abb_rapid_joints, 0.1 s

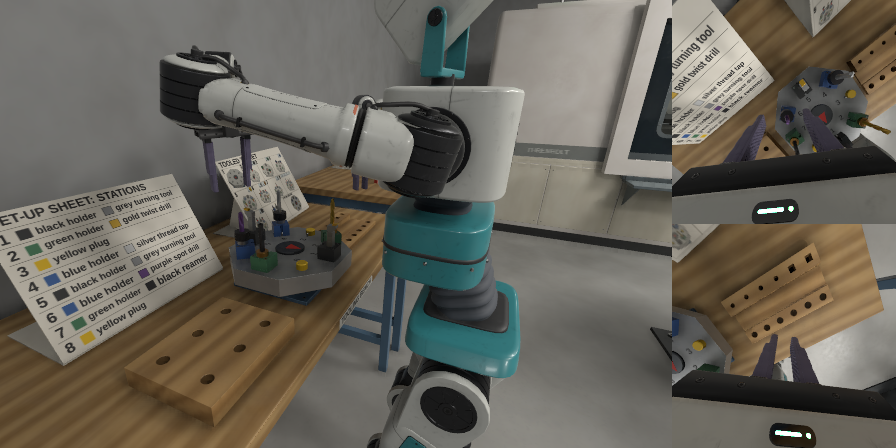R joints 98 80 -89 121 -84 97 -103, 361 -361 193, 0 0 -100, -58 -81 0, 24. L joints 104 20 -89 76 -80 92 -152, 535 66 271, 8 -9 -99, -49 -87 4, 70. Torso joints 380. Base. Camera -45 691 472, 40 -85 -35, -90 -43 2
T_ROB_R: MoveAbsJ [97.8,79.7,-89.0,120.6,-84.4,96.6,-103.0], vmax, fine, tool0;
T_ROB_R: g_MoveTo 23.9;
T_ROB_L: MoveAbsJ [103.9,19.9,-88.5,76.4,-79.6,92.2,-151.7], vmax, fine, tool0;
T_ROB_L: g_MoveTo 69.8;
Set_torso [379.8];
Set_base [0.0,0.0,0.0];

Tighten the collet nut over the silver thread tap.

T_ROB_R: MoveAbsJ [97.8,79.7,-89.0,120.6,-84.4,96.7,-103.0], vmax, fine, tool0;
T_ROB_L: MoveAbsJ [103.6,27.1,-88.6,78.4,-80.4,93.4,-156.2], vmax, fine, tool0;
